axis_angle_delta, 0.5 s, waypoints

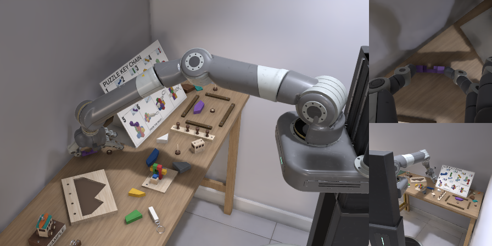R 828 -238 32, 22 -40 -89, -88 -47 0, 55, tips 0 -41 176, 30 113 167, 0 37 178, -30 118 163. Base. Camera 408 1078 1164, 3 -80 -60, -100 -4 0

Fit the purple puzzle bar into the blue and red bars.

position: 0.3 3.1 2.3; rotation: 0.58 0.23 -0.79 1.3; gripper: 4.0; thumb: 0.0 0.8 -0.1; index: 0.0 -0.4 0.3; middle: 0.0 -1.1 -0.2; ring: 0.0 -1.5 1.0
base: 0.0 0.0 0.0
